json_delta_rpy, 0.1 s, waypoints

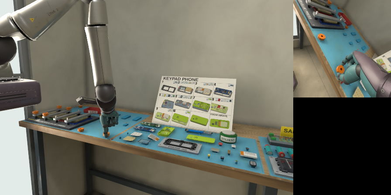R 390 -165 820, 0 0 -100, 86 51 0, 11, tips 15 28 124, 16 65 125, 6 44 64, -10 42 57, -22 41 52. Base. Camera -267 -685 1130, 89 43 -17, 44 -90 2

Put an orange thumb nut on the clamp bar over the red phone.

{"arm": {"position": {"x": -0.1, "y": 3.4, "z": 26.3}, "rotation": {"roll": 0.2, "pitch": 0.2, "yaw": -0.5}, "grip": 0.00, "thumb": {"thumb_x": 1.2, "thumb_y": 16.6, "thumb_z": -4.9}, "index": {"index_x": 1.3, "index_y": -15.8, "index_z": -4.8}, "middle": {"middle_x": 0.0, "middle_y": 0.7, "middle_z": -1.2}, "ring": {"ring_x": 0.1, "ring_y": -0.1, "ring_z": -0.2}, "little": {"little_x": 0.2, "little_y": 0.7, "little_z": -1.4}}, "base": {"forward": -0.1, "left": -0.1, "turn_left": 0.0}}
